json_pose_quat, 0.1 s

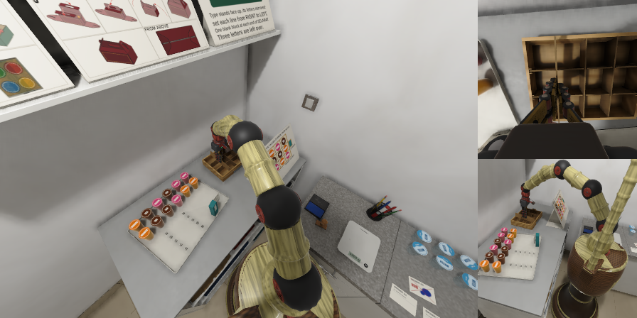R 784 62 914, 7 4 -100, 47 -88 -1, 2. Base. Camera 56 168 1752, 62 -21 -76, -32 -95 0
{"arm": {"position": [0.784, 0.062, 0.914], "rotation": [0.013, -0.970, -0.239, -0.040], "gripper": 0.002}, "base": [0.000, 0.000, 0.000]}

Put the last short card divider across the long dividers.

{"arm": {"position": [0.784, 0.063, 0.901], "rotation": [0.011, -0.970, -0.240, -0.026], "gripper": 0.000}}
